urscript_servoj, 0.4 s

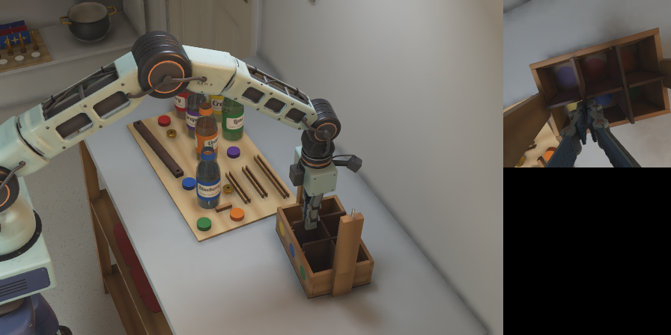R joints 3 58 -6 68 7 54 -4, 653 -73 92, 1 0 -100, -12 -99 0, 4. Torso joints 437. Base. Camera 35 -1055 1309, 32 66 -68, 91 -41 3
servoj([0.0586, 1.0193, -0.1083, 1.1883, 0.1181, 0.9348, -0.0698])
rq_move(248)
set_torso([0.437])
set_base([0.000, 0.000, 0.0000])

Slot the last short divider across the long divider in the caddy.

rq_move(172)
